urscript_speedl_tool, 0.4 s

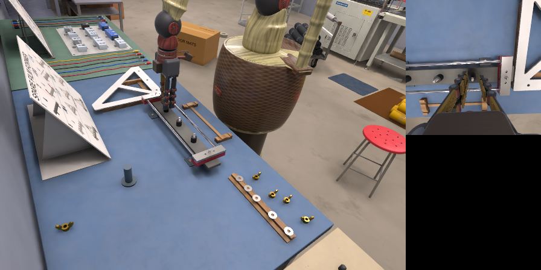R -81 520 829, 0 100 0, -55 0 83, 28. Base. Camera 605, 7 63 78, 99 -11 0

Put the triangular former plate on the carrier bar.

speedl(in_tool([0.039, 0.200, -0.050, -0.01, 0.01, 0.54]), a=5)
rq_move(177)
set_base([0.000, 0.000, 0.000])
